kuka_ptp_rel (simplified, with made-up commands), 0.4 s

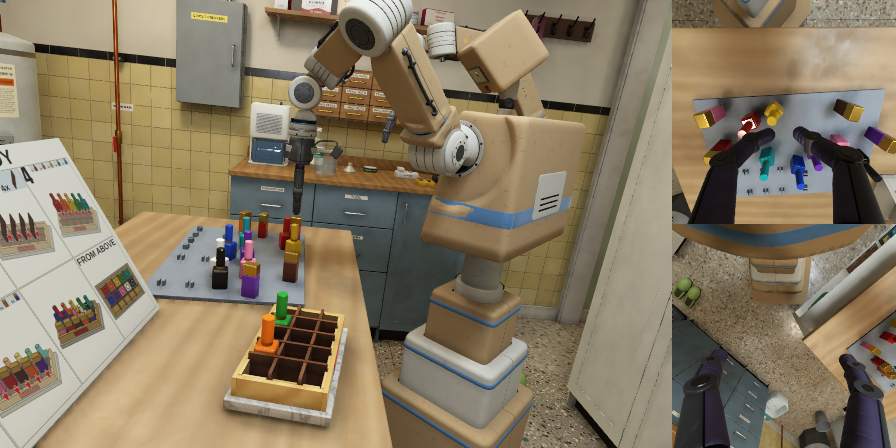R joints 162 -20 -115 72 -50 77 107, 280 50 1140, 0 0 -100, 0 100 0, 126, tips 0 -74 146, 0 74 147. L joints 2 135 3 129 -60 35 96, 260 439 993, -1 1 -100, -72 69 1, 20, tips 0 19 146, 0 -18 146. Torso joints 436. Base. Camera -418 1071 1223, 64 -72 -27, -73 -68 10

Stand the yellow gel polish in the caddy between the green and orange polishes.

R: PTP_REL {A1 -0.08, A2 0.07, A3 0.16, A4 0.18, A5 -0.07, A6 -0.21, A7 0.08}
L: PTP_REL {A1 -5.32, A2 -2.08, A3 4.65, A4 0.24, A5 -0.53, A6 -3.34, A7 2.05}
